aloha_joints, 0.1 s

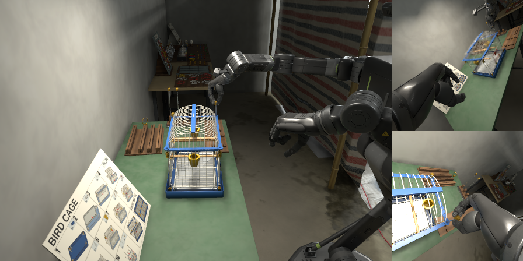R joints 88 33 -77 75 47 -97 84, 619 -276 294, 1 0 -100, 66 -75 1, 6, tips 13 36 124, 23 55 125, 6 61 125, -10 43 56, -22 42 50. L joints 61 71 -38 107 96 -59 -9, 486 290 377, 26 -22 -94, -72 60 -34, 17, tips 15 -24 125, 15 -69 125, 7 -43 74, -10 -40 66, -21 -39 59. Torso joints 380. Base. Camera 701 941 752, 1 -90 -44, -100 0 -2
[1.057, 1.242, -0.667, 1.863, 1.678, -1.024, -0.165, 0.18, 0.015, -0.024, 0.125, 0.015, -0.069, 0.125, 0.007, -0.043, 0.074, -0.010, -0.040, 0.066, -0.021, -0.039, 0.059, 1.536, 0.582, -1.352, 1.301, 0.828, -1.699, 1.460, 0.07, 0.013, 0.036, 0.124, 0.023, 0.055, 0.125, 0.006, 0.061, 0.125, -0.010, 0.043, 0.056, -0.022, 0.042, 0.050, 0.380, 0.000, 0.000, 0.000]

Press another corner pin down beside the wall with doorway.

[1.058, 1.242, -0.667, 1.863, 1.678, -1.024, -0.165, 0.18, 0.015, -0.024, 0.125, 0.015, -0.069, 0.125, 0.007, -0.043, 0.074, -0.010, -0.041, 0.066, -0.021, -0.040, 0.059, 1.499, 0.583, -1.358, 1.307, 0.808, -1.673, 1.482, 0.00, 0.014, 0.047, 0.120, 0.023, 0.054, 0.124, 0.005, 0.051, 0.121, -0.010, 0.044, 0.055, -0.022, 0.042, 0.050, 0.380, 0.000, 0.000, 0.000]
